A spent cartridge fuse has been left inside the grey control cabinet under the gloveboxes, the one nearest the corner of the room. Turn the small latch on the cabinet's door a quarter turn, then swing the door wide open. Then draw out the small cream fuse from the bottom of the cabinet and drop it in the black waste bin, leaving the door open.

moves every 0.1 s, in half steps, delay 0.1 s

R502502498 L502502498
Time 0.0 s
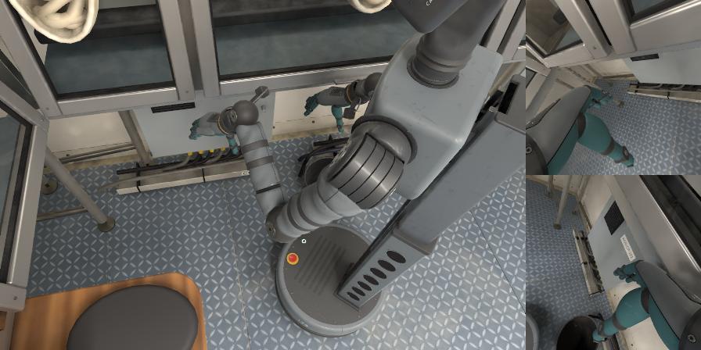C560 R555716428500600500417500556096t515488623i521606624m504606625r487607622l472604602e639673395 L477706400500600500583500444096t515512623i521394624m504394625r487393622l472396602e519683328

hold
Ri501500500r500489501l500498501
Ri502500500m501500500r500458494l502476507
Ri502500500m502500500r502437467l506446496
Rm502500500r503450448l507440468
Rl505463455
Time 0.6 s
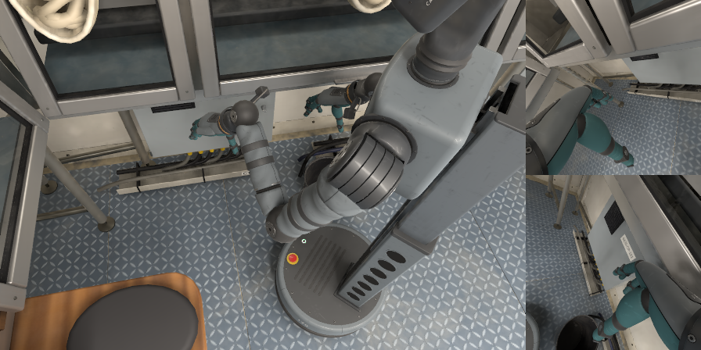C560 R555716428500600500417500556096t515488623i523605624m505606625r489549602l476561605e639673395 L477707400500600500583500444096t515512623i521394624m504394625r487393622l472396602e519683328

Rr501497480l501490465
Rl500500486
Rr500501495l500501494
L500502500
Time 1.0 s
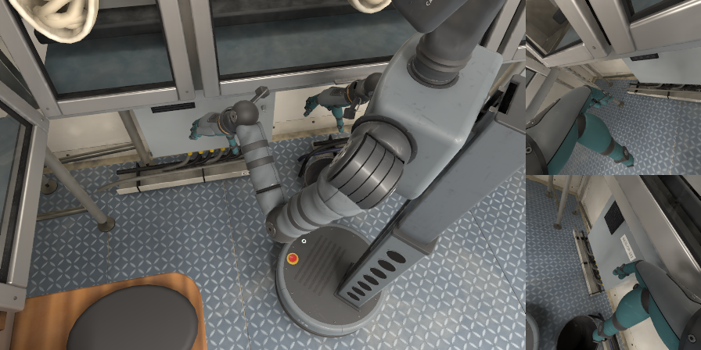C560 R555716428500600500417500556096t515488623i523606624m506606625r490540569l478539562e639673395 L477707400500600500583500444096t515512623i521394624m504394625r487393622l472396602e519683328

R500508500e498508502 L500508500e496506503
R500516500e498516502 L502514498e498514502
R502522498e498522502 L502520498e498520502
R502526498e500526502 L500526498e498526502
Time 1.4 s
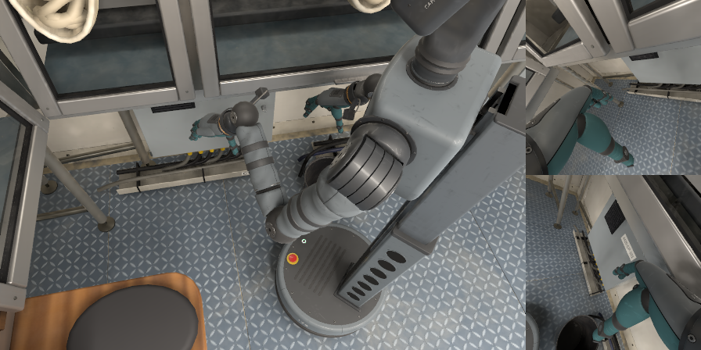C560 R555719428500600500417500556096t515488623i523606624m506606625r490540566l478539560e639676395 L477709400500600500583500444096t515512623i521394624m504394625r487393622l472396602e519686328

R502532498e498534502 L500534498e496532503
R500538498e498540502 L502540498e496538503
R500546498e498542502 L502544500e498540502
R502550500e500540500 L502548500e500540500
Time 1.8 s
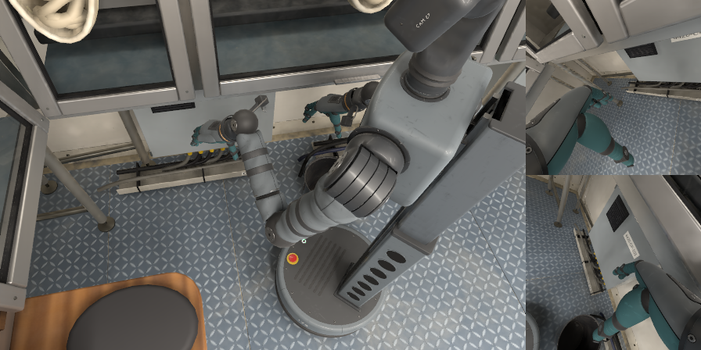C560 R555726428500600500417500556096t515488623i523606624m506606625r490540566l478539560e639684395 L477716400500600500583500444096t515512623i521394624m504394625r487393622l472396602e519694328

R502552500e500540498 L502552498e502540500
R502546498e500540500 L500546498e500540500
R500540498e498540502 L500540498e496538503
R500538498e498540502 L500538500e496538503
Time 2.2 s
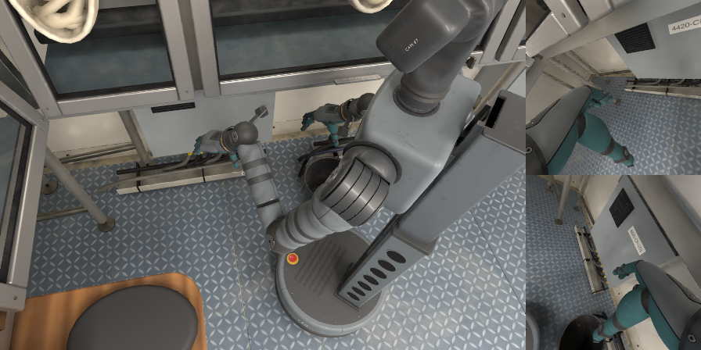C560 R555736428500600500417500556096t515488623i523606624m506606625r490540566l478539560e639692395 L477727400500600500583500444096t515512623i521394624m504394625r487393622l472396602e520703327

R502540498e500540502 L502540498e498538502
R502542498e500540502 L502542498e498540502
R502544500e500542502 L502542498e498540502
R500544500e498542502 L500544500e498540502
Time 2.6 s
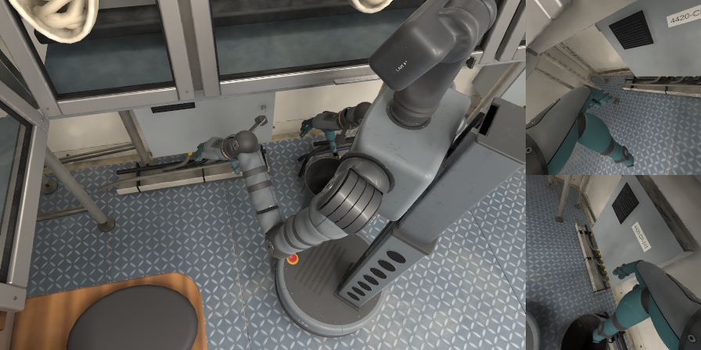C560 R555747428500600500417500556096t515488623i523606624m506606625r490540566l478539560e639701395 L477737400500600500583500444096t515512623i521394624m504394625r487393622l472396602e520712327

R500542498e498542502 L500542500e498538502
R500540498e500540500 L500538500e496538503
R502538498e500540500 L502538498e496538503
R502542498e500540502 L502542498e498540500
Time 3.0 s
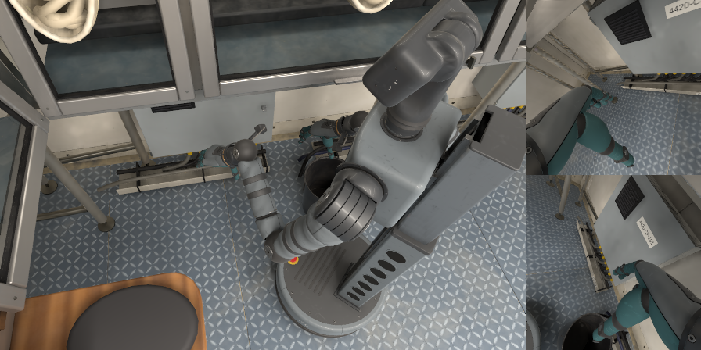C560 R555754428500600500417500556096t515488623i523606624m506606625r490540566l478539560e639710395 L477744400500600500583500444096t515512623i521394624m504394625r487393622l472396602e520721327

R502542500e500542502 L502542498e498540502
R500542500e498542502 L500542498e498540502
R500540498e498542502 L500540500e498538502
R502540498e500540502 L500540500e498538502
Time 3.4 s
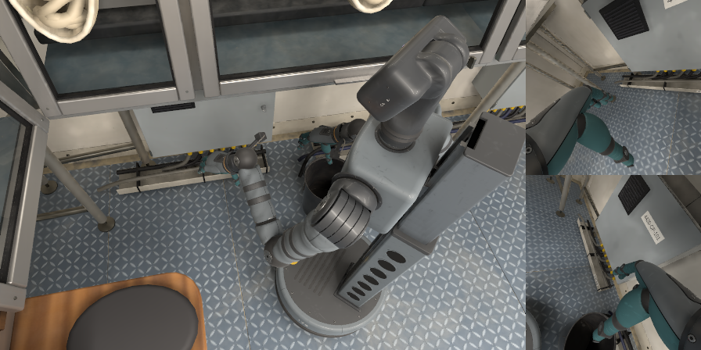C560 R555764428500600500417500556096t515488623i523606624m506606625r490540566l478539560e639719395 L477755400500600500583500444096t515512623i521394624m504394625r487393622l472396602e520730327

R502540500e500540502 L502540500e498538502
R500540500e498540502 L502540498e498538502
R500540498e498540502 L500540498e498538502
R500544498e500540500 L500542498e498538500
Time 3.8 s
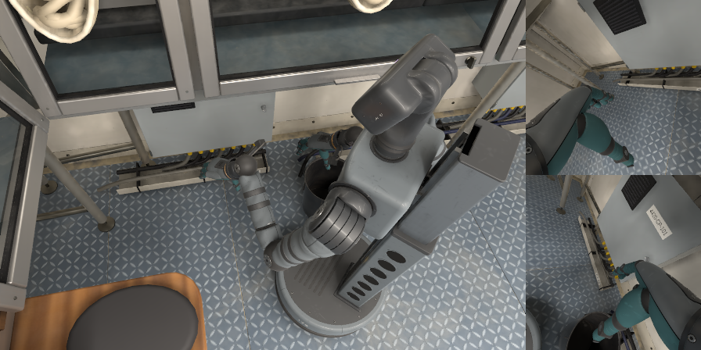C560 R555773428500600500417500556096t515488623i523606624m506606625r490540566l478539560e639728395 L477763400500600500583500444096t515512623i521394624m504394625r487393622l472396602e520739327

R502542500e500540500 L502542500e498538500
R502540500e500540502 L502540500e498538502
R500538498e500540502 L500538498e498538502
R500538498e498540502 L500538498e496538503
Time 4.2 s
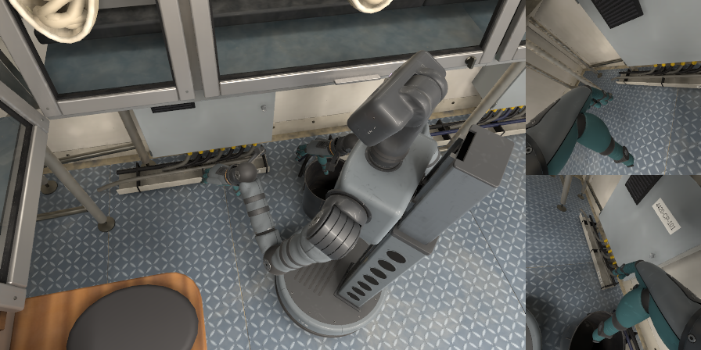C560 R555781428500600500417500556096t515488623i523606624m506606625r490540566l478539560e639737395 L477771400500600500583500444096t515512623i521394624m504394625r487393622l472396602e520747327

R500540498e500540502 L500542500e498540502
R502544500e500540500 L500542500e498540502
R502542500e500540502 L500540498e498540502
R500542498e500542502 L502542498e498540500
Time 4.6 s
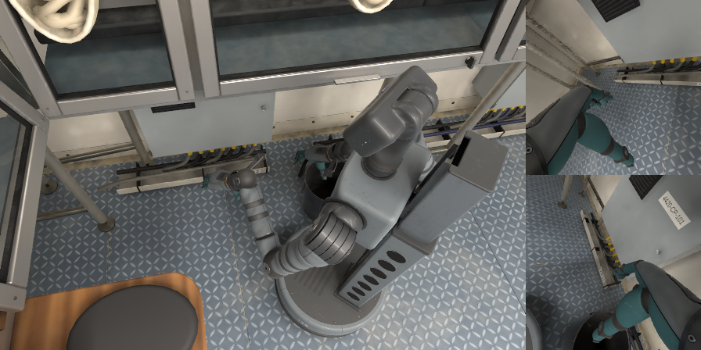C560 R555791428500600500417500556096t515488623i523606624m506606625r490540566l478539560e639745395 L477781400500600500583500444096t515512623i521394624m504394625r487393622l472396602e520756327

R500542498e498542502 L502542500e498540500
R500540500e500542500 L500540500e496540503
R502544500e500542500 L500542500e498540502
R500544500e500542502 L500544500e498540502
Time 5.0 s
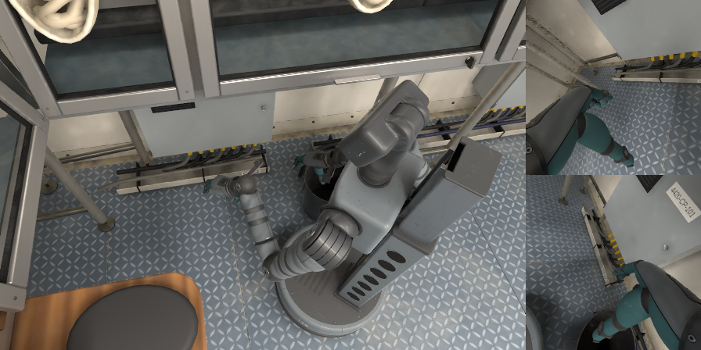C560 R555800428500600500417500556096t515488623i523606624m506606625r490540566l478539560e639755395 L477790400500600500583500444096t515512623i521394624m504394625r487393622l472396602e520765327

R500542498e500540502 L502544498e498540500
R500540498e500540502 L502540498e498540500
R502540500e500540502 L500540498e498540502
R502540500e500540502 L500540500e499540504
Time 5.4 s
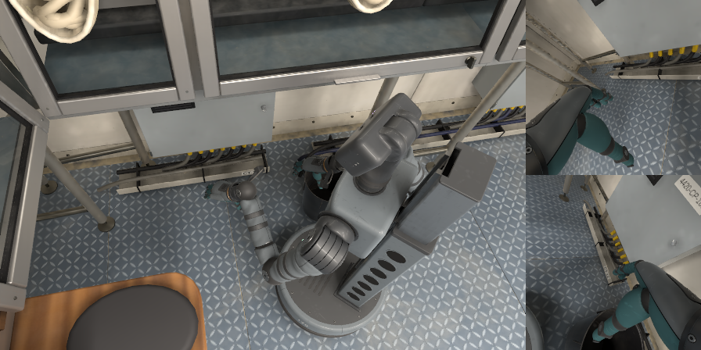C560 R555807428500600500417500556096t515488623i523606624m506606625r490540566l478539560e639764395 L477798400500600500583500444096t515512623i521394624m504394625r487393622l472396602e520774327

R500536500e500540502 L500536500e497538505
R500530498e498540502 L500530500e495536505
R500524500e500532502 L500524500e494530503
R502518500e500520502 L502516500e496518503
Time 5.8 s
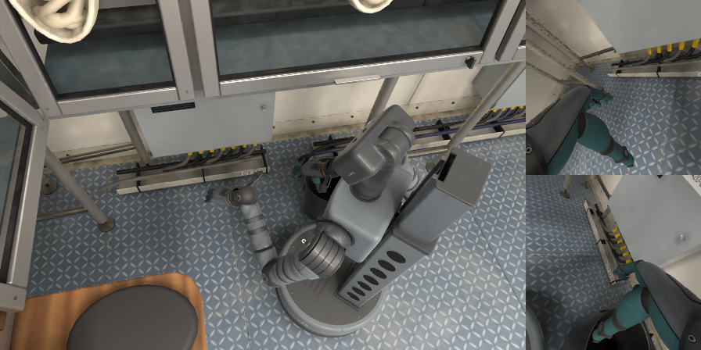C560 R555814428500600500417500556096t515488623i523606624m506606625r490540566l478539560e639772395 L477805400500600500583500444096t515512623i521394624m504394625r487393622l472396602e519782328

R500512500e500510502 L502510498e498508500
L500506498
hold
hold
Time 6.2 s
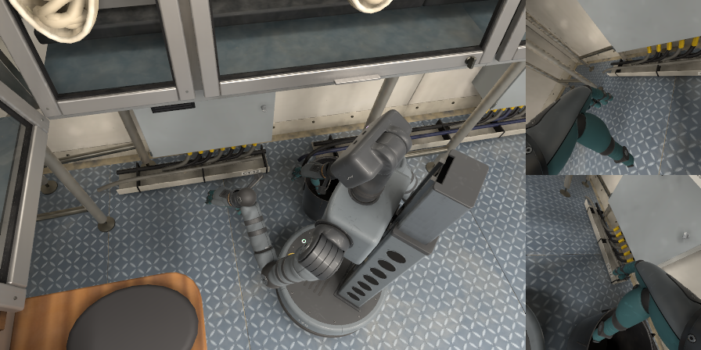C560 R555816428500600500417500556096t515488623i523606624m506606625r490540566l478539560e639773395 L477806400500600500583500444096t515512623i521394624m504394625r487393622l472396602e519783328

R495500507508494497500t500501500i500497501m500499500 L491504483500498502500e489498484
R486494514513488492500t500506501i500490501m500493500 L480506467500496502500e487496468
R479492522518484487500t500512501i500486501m500488500 L470508454502494502500e491498461
R476490528524482484500t500515501i501488500m500488500 L465508445503492504500e496498454
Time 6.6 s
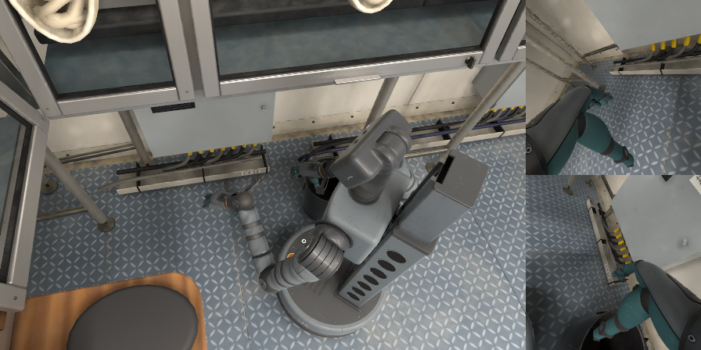C560 R552815432506599509413501549088t515494624i523595626m506599625r490540566l478539560e635776400 L473807394499600500584501447096t515512623i521394624m504394625r487393622l472396602e518783322

R476490528524480484500t500512500i501489500m500488500 L462508439503492504500
R477488530524480486500t500511500i500489500m500488500 L464506439503492504500
R477488530526480484500t500513500i500489500m500488500 L465508437501492504500
R477490530526478484500t500513500i500489500m500488500 L467508437501492504500
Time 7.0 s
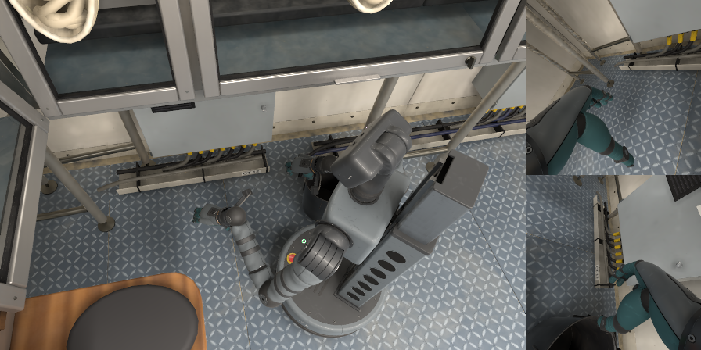C560 R547811439515595529407504536057t515510624i524581626m506584625r490540566l478539560e627780409 L465808380496600502588504452096t515512623i521394624m504394625r487393622l472396602e518782311

R475490531524478484500t500511500i500488500m500488500 L469508436503492504500
R477490530524480484500t500509500i500494500m500489500 L473508434503490504500
R477490530524480486500t500502500i500495500m500495500 L478508431501492504500
R477490530524478486500t500503500m500496500 L483508432501492504500
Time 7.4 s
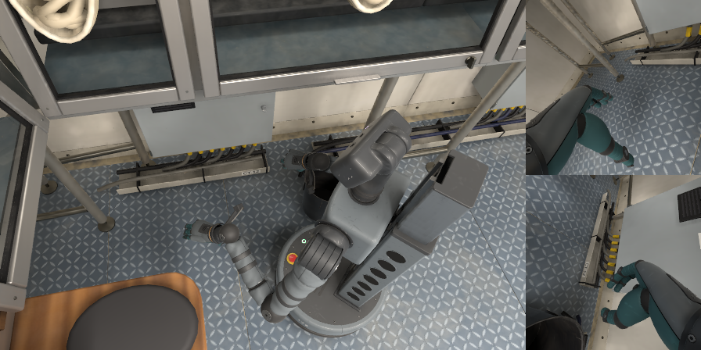C560 R542808447520585548403511522034t515522625i524571626m506571625r490540566l478539560e620781418 L458809366493600503590508458096t515512623i521394624m504394625r487393622l472396602e520780299

R477490530524478484500t500502499i500497499m500498499 L485508432501492504500
R477490530526480484500t501514497i499492498m500492498r500500498l500500498 L488506429501492504500
R477492530526480484500t500501500i500499500m500499500r499500500l501500500 L492506428501492504500
R479492530524478484500t501509498i499496499m500496499r500500499l501500499 L494508428503492504500
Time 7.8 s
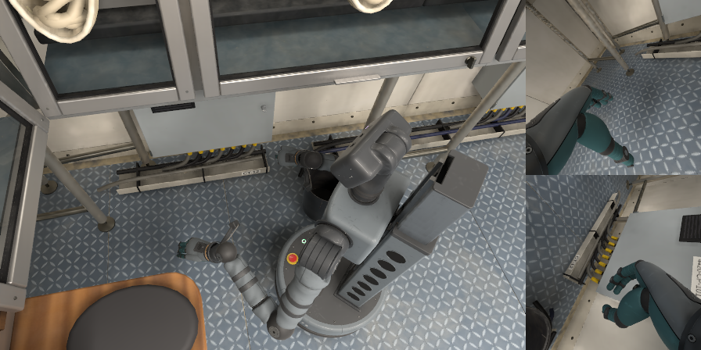C560 R536805455521569569403522507022t515528623i523565625m506566625r490540565l479539559e614781425 L455811348490599504593511464096t515512623i521394624m504394625r487393622l472396602e525776288

R479492532524478486500t499495501i500504501m500504501r500500501l500500501 L494508428503492504500
R479492530524480486500 L496506430501494504500
R479492532524480484500 L496506430501494504500
R479490532524478484500 L497506432501492504500
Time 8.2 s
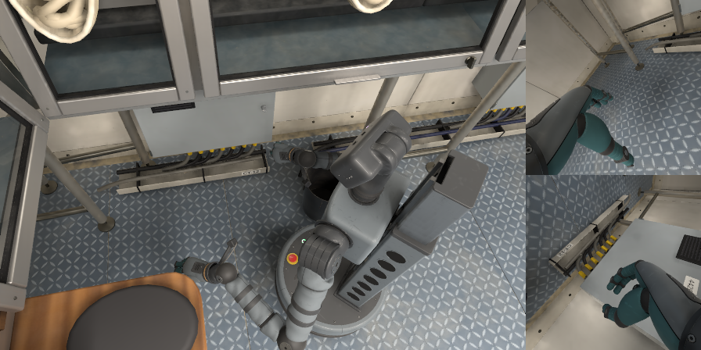C560 R531802463516553583406534497028t515525624i523568625m506569625r490540566l478539560e610779432 L454812333487599505594514469096t515512623i521394624m504394625r487393622l472396602e532771278

R479490532524478486500 L497506444500494502500
R479492532524480486500 L499504458500496502500
R479492532524480484500 L500504478
R479492534526478484500
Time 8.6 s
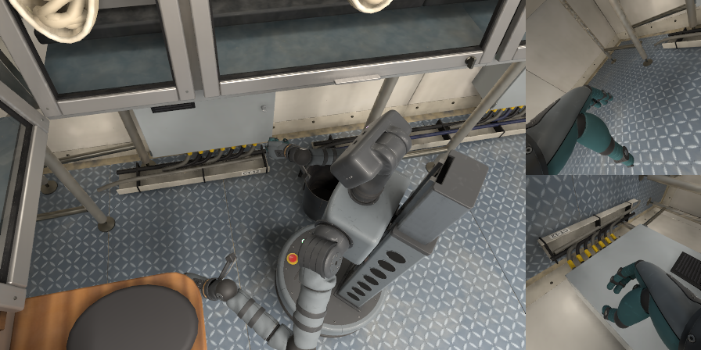C560 R527799470509537592411545490029t515525624i523568625m506569625r490540566l478539560e607776437 L453812325485599505595515472096t515512623i521394624m504394625r487393622l472396602e536768274

R479492534524478484500 L500502500
R481492534524478484500
R481492534524478486500
R481490534524480486500
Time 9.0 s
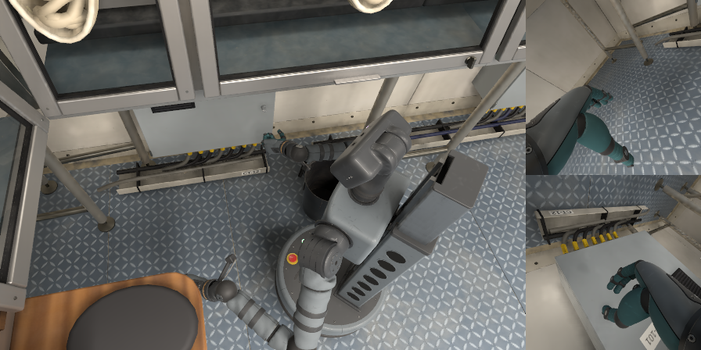C560 R521796478494517598420559486029t515525624i523568625m506569625r490540566l478539560e606772442 L453812325485599504595515472096t515512623i521394624m504394625r487393622l472396602e536768274

R481490534524480484500
R481492534524480484500
R484494527520482489500
R489496520515486491500
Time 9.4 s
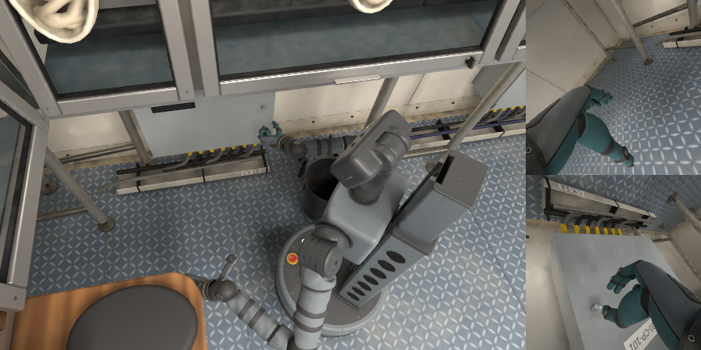C560 R516793485482501598429569486029t515525624i523568625m506569625r490540566l478539560e605769446 L453812325485599504595515472096t515512623i521394624m504394625r487393622l472396602e536768274

R496498511
hold
R500502500500500500500
hold
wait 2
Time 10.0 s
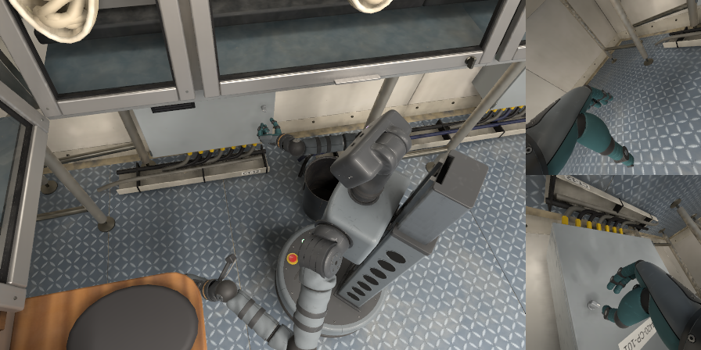C560 R516793486480500598431571486029t515525624i523568625m506569625r490540566l478539560e605768447 L453812325485599504595515472096t515512623i521394624m504394625r487393622l472396602e536768274

L502502500
R502502498
L502502500
R502502500
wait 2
R500502512t500504500i500496500m500495500
R496502527
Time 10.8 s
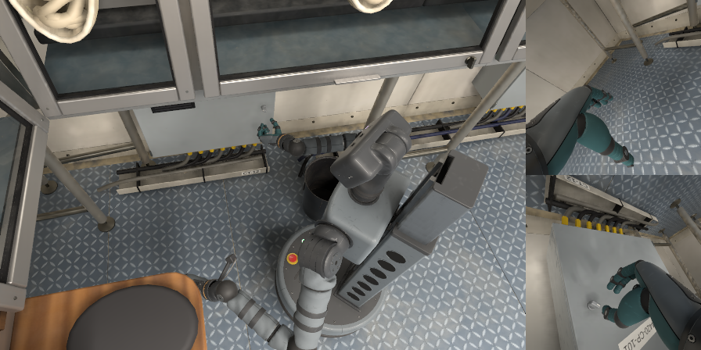C560 R516793486480500598431571486029t515525624i523568625m506569625r490540566l478539560e605768447 L453813325485599504595515472096t515512623i521394624m504394625r487393622l472396602e536768274

R493502542i500498500m500499500
R492502548t501515497i499493498m500494498r500500498l501500498
R492502550t500501500i500499500m500499500r500501500l501500500
R492500548500500500500t501510497i500494498m500493498r500500498l500500499
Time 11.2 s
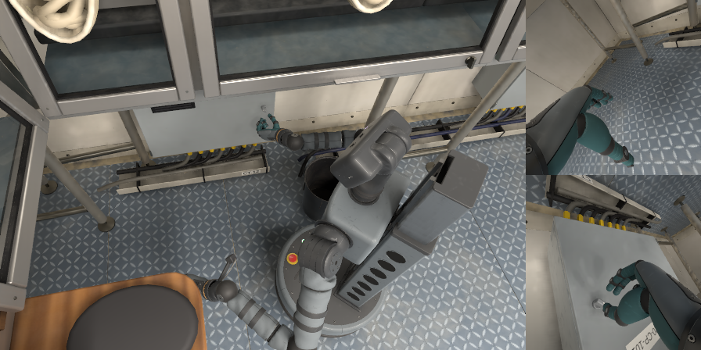C560 R514793497480500598431571486011t515536623i523561625m506562624r490540565l479539559e603766449 L453813325485599504595515472096t515512623i521394624m504394625r487393622l472396602e536768274

R492500540t500494502i501503501m500502501r500500501l500500501
R495502529
R496502515t499493502
R501502504
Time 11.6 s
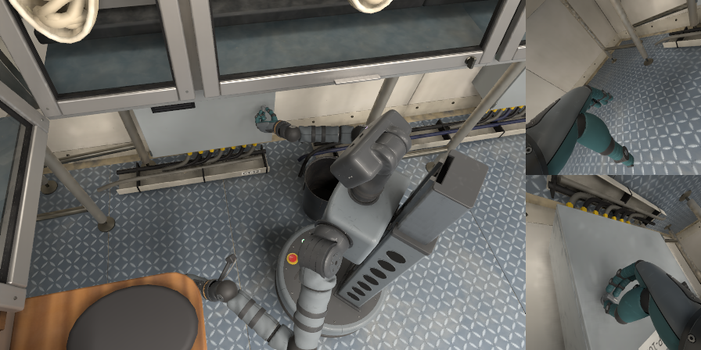C560 R513793504481500598431571486018t515531624i524564625m506563625r490540566l479539559e601764451 L453813325485599504595515472096t515512623i521394624m504394625r487393622l472396602e536768274

Rt500499500
Rt500505500i500497500m500497500
Rt500506500i500495500m500495500
Rt500506500i500494500
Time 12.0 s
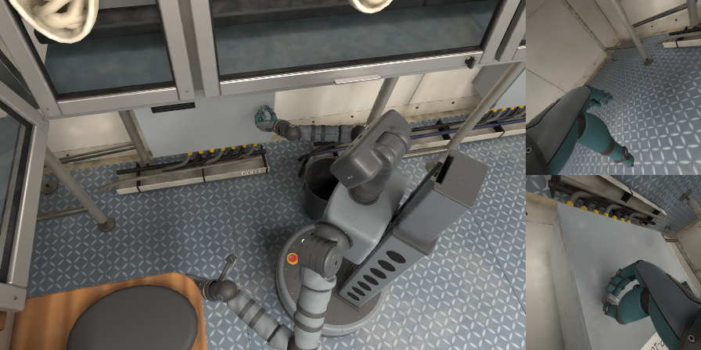C560 R513793504480500598431571486014t515533625i524562626m506561625r490540566l479539560e601764451 L453813325485599504595515472096t515512623i521394624m504394625r487393622l472396602e536768274

Rt500505500i500494500m500495500
Rt500505500i500494500m500495500
Rt500500499i500499500m500495500
Rt501509497i499495498m500497498
Rt503525490i497488495m499491494r500500497l500500498
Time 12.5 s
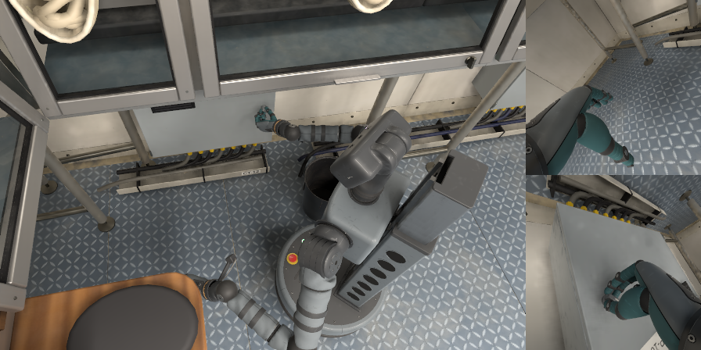C560 R513793503480500598431571486007t515535625i524557626m506557626r490540566l479539560e601764451 L453813325485599504595515472096t515512623i521394624m504394625r487393622l472396602e536768274

Rt505537481i496482491m499484490
Rt505539479i496480491m499483490r500500497l501500497
Rr500500497
R500502498m497483490r500500497l501501498e496482515
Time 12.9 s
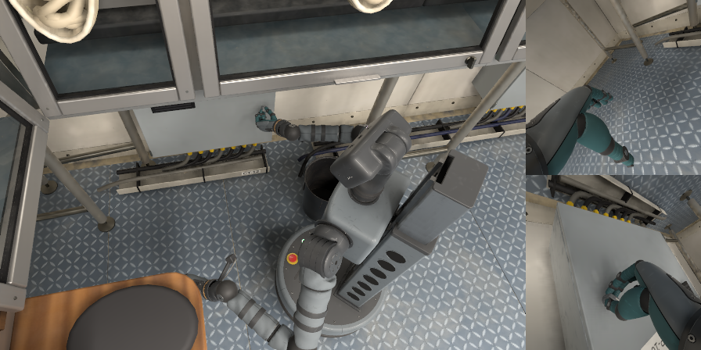C560 R513794504481500598431571486004t514538624i517556625m506556624r490540562l479539556e601764451 L453813325485599504595515472096t515512623i521394624m504394625r487393622l472396602e536768274

Ri502479490r500500497l500500498e494468525
Rt506538479r500500497l500500498e494464527
Re494466523
Rt503539479i496482492r500501497l500501498e491466522
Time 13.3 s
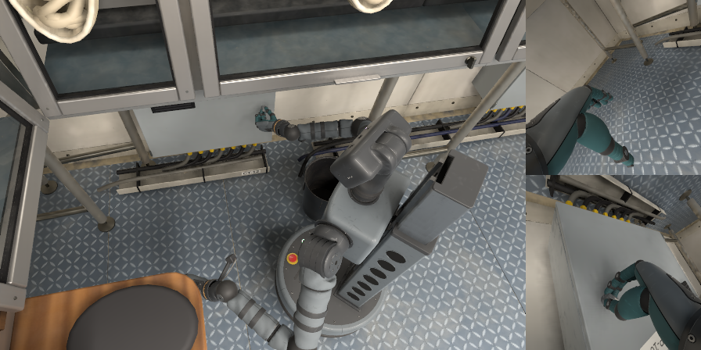C560 R512793503480500598430571486004t517537624i526555625m510556624r490540559l479540554e600757456 L453812325485599504595515472096t515512623i521394624m504394625r487393622l472396602e536768274

Re491466522
Re491466520
Rt505538478i493491495m495481489r499501499l500501498e487468516
Re486470514
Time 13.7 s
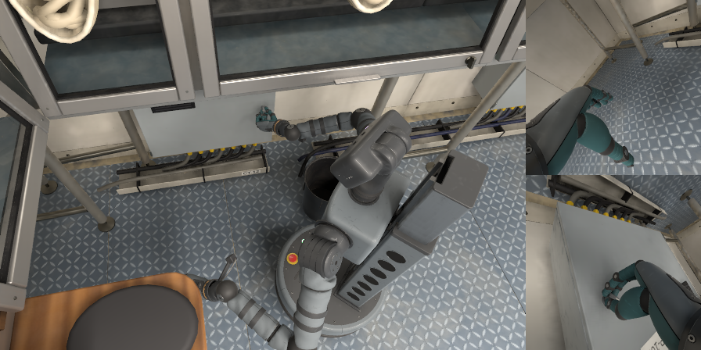C560 R513793504481500598431571487000t515538624i527551624m509557624r490541557l478541552e598750460 L453812325485599504595515472096t515512623i521394624m504394625r487393622l472396602e536768274

Re486468514
Rt506536479i494486493m499482490r500502499e482470513
Rt505535480i495484492e484472511
R497500496499500504500i496482491m500484491e485476509
